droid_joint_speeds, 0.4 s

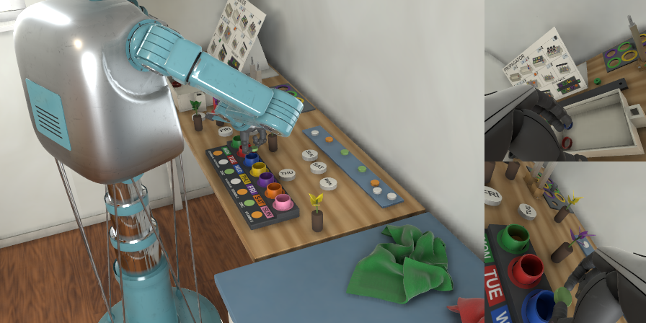R joints 49 47 -93 119 6 -68 86, 372 -162 67, 0 0 -100, 100 9 0, 10, tips 17 29 106, 18 63 108, 6 44 69. L joints 19 57 -8 112 45 -77 28, 471 400 243, 0 0 -100, -100 -8 0, 47, tips 15 -16 125, 21 -78 126, 4 -78 126. Torso joints 414. Base. Camera -688 -1311 983, 56 64 -52, 72 -69 -8

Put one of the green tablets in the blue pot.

[-0.04, -0.02, -0.02, -0.01, -0.05, -0.01, 0.03, 0.92, 0.000, 0.000, 0.000, 0.000, 0.000, 0.000, 0.000, 0.000, 0.000, 0.00, 0.00, 0.00, 0.00, 0.00, 0.00, 0.00, 0.51, 0.000, 0.000, 0.000, 0.000, 0.000, 0.000, 0.000, 0.000, 0.000, -0.001, 0.000, 0.000, 0.000]
